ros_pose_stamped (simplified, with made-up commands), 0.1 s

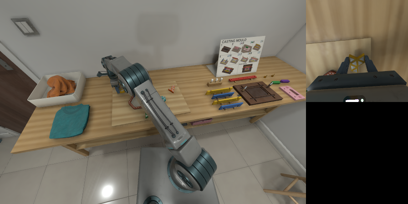R 579 420 59, 0 0 -100, 98 21 0, 47. Camera -2 151 651, 61 1 -79, 1 -100 0
pose: {position: {x: 0.5792, y: 0.4198, z: 0.0591}, orientation: {x: -0.630, y: -0.777, z: -0.001, w: 0.002}}
gripper: {position: 0.0466}

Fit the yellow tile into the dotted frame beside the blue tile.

pose: {position: {x: 0.5705, y: 0.3910, z: 0.0659}, orientation: {x: -0.516, y: -0.857, z: -0.001, w: 0.002}}
gripper: {position: 0.0418}
